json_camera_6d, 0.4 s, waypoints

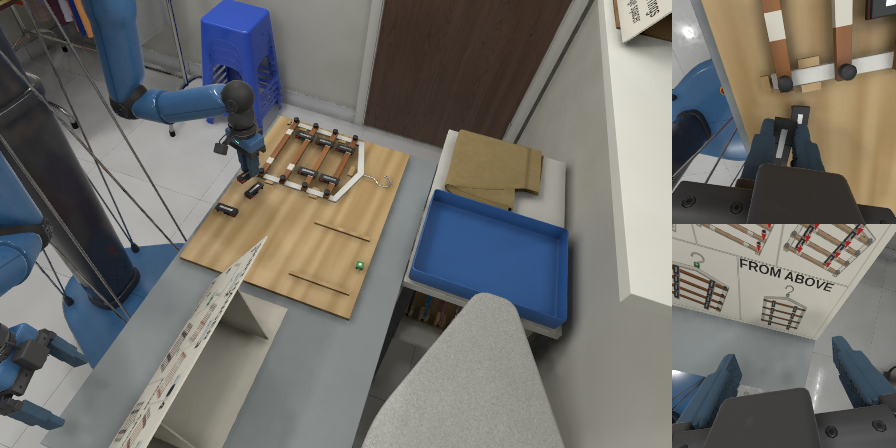R -434 265 694, 39 66 64, 7 67 -74, 94. L -231 -149 1168, -3 64 77, 76 52 -40, 21. Base. Camera 920, 8 -62 -78
{"right": {"position": [-0.434, 0.265, 0.694], "rotation": [0.918, -0.337, -0.211, 0.075, 0.669, -0.740], "gripper": 0.094}, "left": {"position": [-0.231, -0.149, 1.168], "rotation": [0.651, -0.572, 0.498, 0.758, 0.516, -0.399], "gripper": 0.021}, "base": [0.000, 0.000, 0.000]}

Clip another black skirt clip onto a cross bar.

{"right": {"position": [-0.434, 0.265, 0.694], "rotation": [0.918, -0.336, -0.211, 0.075, 0.669, -0.740], "gripper": 0.094}, "left": {"position": [-0.182, -0.176, 1.194], "rotation": [0.977, -0.181, 0.109, 0.208, 0.740, -0.639], "gripper": 0.000}, "base": [0.000, 0.000, 0.000]}
